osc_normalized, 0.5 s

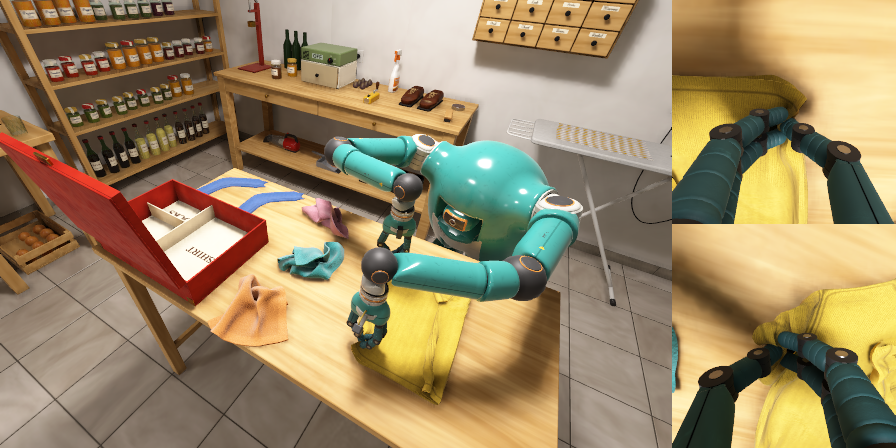R 426 -31 60, -1 -1 -100, -67 74 0, 0, tips 0 -10 145, 12 3 146, -12 2 147. L 668 107 29, 7 4 -100, 35 -94 -1, 0, tips 0 5 146, 12 -4 147, -12 -5 145. Base. Camera 1008 364 714, -51 -58 -63, -77 63 5

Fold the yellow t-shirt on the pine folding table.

[-0.047, 0.123, 0.049, -0.003, -0.001, -0.199, 1.00, 0.000, 0.000, 0.000, 0.000, 0.000, 0.000, 0.000, 0.000, 0.000, -0.008, 0.023, 0.029, 0.000, 0.000, 0.000, 1.00, 0.000, 0.000, 0.000, 0.000, 0.000, 0.000, 0.000, 0.000, 0.000, 0.000, 0.000, 0.000]
